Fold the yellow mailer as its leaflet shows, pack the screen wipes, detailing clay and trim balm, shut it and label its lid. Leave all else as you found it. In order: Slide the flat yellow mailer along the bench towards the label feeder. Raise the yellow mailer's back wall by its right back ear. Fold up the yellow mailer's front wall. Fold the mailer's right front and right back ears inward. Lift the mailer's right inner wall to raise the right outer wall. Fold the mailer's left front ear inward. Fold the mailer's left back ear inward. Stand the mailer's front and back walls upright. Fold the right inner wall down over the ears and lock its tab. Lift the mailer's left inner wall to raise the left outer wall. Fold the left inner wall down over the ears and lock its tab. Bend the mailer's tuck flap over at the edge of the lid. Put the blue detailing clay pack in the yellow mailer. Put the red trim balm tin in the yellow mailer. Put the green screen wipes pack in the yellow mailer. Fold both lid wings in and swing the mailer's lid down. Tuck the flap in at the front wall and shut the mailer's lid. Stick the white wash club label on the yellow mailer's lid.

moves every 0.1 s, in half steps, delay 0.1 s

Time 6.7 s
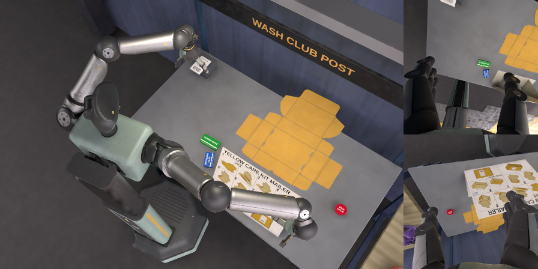C563 R555875326495597524426480564126t500425645i523574647m500574647r477574647e485787333 L457854513499600501590501456126t500576645i523426647m500426647r477426647e383777485

B529445492
B528448493
B527450493
B525453493
B522457494
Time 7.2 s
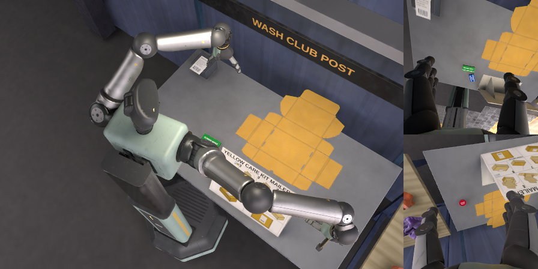C563 R586875322496597524428480566126t500425645i523574647m500574647r477574647e515786331 L493854512499600501588501453126t500576645i523426647m500426647r477426647e418777485

B520462495
B518466496
B514473496
B510480497
B507487498
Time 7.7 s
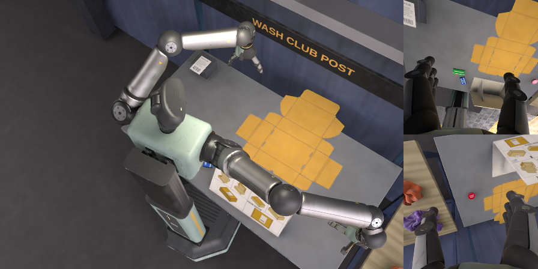C563 R604875319496597525429480567126t500425645i523574647m500574647r477574647e533786329 L515854510499600501588501452126t500576645i523426647m500426647r477426647e438777485

hold
hold
hold
hold
hold
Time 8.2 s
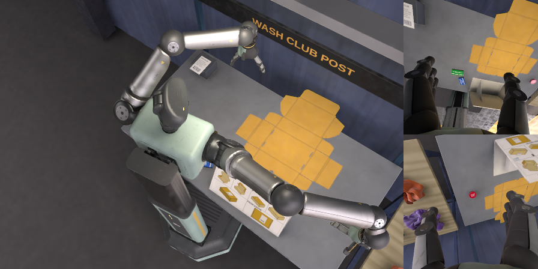C563 R604874318496597525429480567126t500425645i523574647m500574647r477574647e534786329 L514854510500600501588501452126t500576645i523426647m500426647r477426647e440777485

L503500498
hold
hold
hold
hold
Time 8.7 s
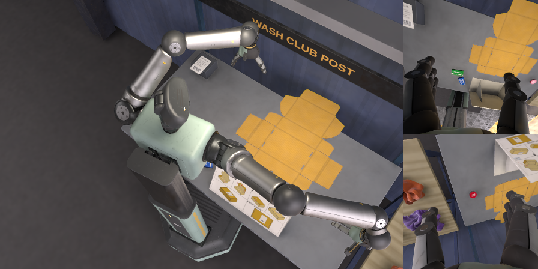C563 R605875318496597525429480567126t500425645i523574647m500574647r477574647e534787329 L515854510499600501588501452126t500576645i523426647m500426647r477426647e440777485

R487510531t500501500i500499500m500499500r500499500 L497516492499492498500t500499500i500501500m500501500r500501500
R479524565t500504500i500496500m500496500r500496500 L499538484499482498500t500495500i500505500m500505500r500505500
R469532591t500508500i500492500m500492500r500492500 L498554479497474499500t500492500i500508500m500508500r500508500
R464534604t500510500i500490500m500490500r500490500 L497560478496468498500t500490500i500510500m500510500r500510500
R461538611501498504500t500510500i500489500m500489500r500489500 L498568475496466498500t500492500i500504500m500504500r500504500
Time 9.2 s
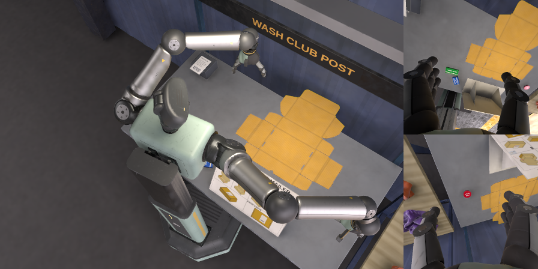C563 R599881337496597524429480568117t500432645i523566647m500566647r477566647e527789322 L516865506501600499595499469117t500568645i523434647m500434647r477434647e440782492

R461538613502494506500t500509499i500489499m500489499r500489499 L498576472496464498500t500493502i500503501m500503501r500503501
R464538614503492508500t500507499i500489499m500489499r500489499 L500578471496462498500t500503500i500501500m500501500r500501500
R464536614501492509500t500506500i500489500m500489500r500489500 L500576471495462496500t500501500i500504500m500504500r500504500
R464536611501494509500t500506500i500490500m500490500r500490500 L501574473495462496500t500499498
R462536612504494509500t500507500i500489500m500489500r500489500 L499576474494462499500t500496499
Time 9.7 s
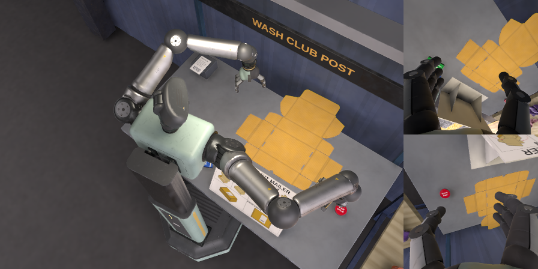C563 R589892368488596524427475563090t500442645i523550647m500550647r477550647e532796321 L517886499504600495600496504109t500566646i523439647m500439647r477439647e440796503

R460536616504492509500t500509500i500488500m500488500r500488500 L497578471494462499500t500496499
R462536612503492508500t500510500i500488500m500488500r500488500 L498576472494462499500t500489502i500506501m500506501r500506501
R461538613503492508500t500510500i500488500m500488500r500488500 L499576474493462500500t500501500i500500499m500500499r500500499
R462536612502494511500t500510500i500488500m500488500r500488500 L500574476494462499500t500498501i500501500m500501500r500501500
R464536611502494511500t500510500i500488500m500488500r500488500 L499574474494462499500t500503499i500498499m500498499r500498499
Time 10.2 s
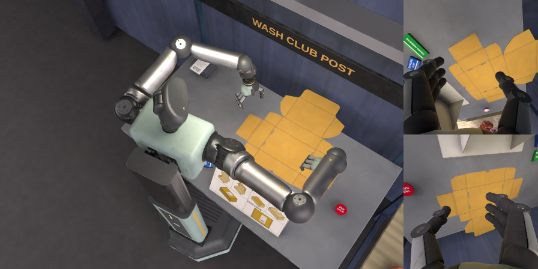C563 R579903400477594525425467557062t500453645i523533647m500533647r477533647e548808329 L518908491507599492592497540101t500560646i523441647m500441647r477441647e442813508

R464536611503494508500t500510500i500490500m500490500r500490500 L499576474493464500500
R462536612503492508500t500510500i500495500m500495500r500495500 L499576477493464500500
R462536615504492509500t500511500i500497500m500497500r500497500 L496578476494462502500i500499500m500499500r500499500
R464536614506494508500t500512499i500498500m500498500r500498500 L497578478494462502500
R462536612504494507500t500503499i500499500m500499500r500499500 L498576479493464500500
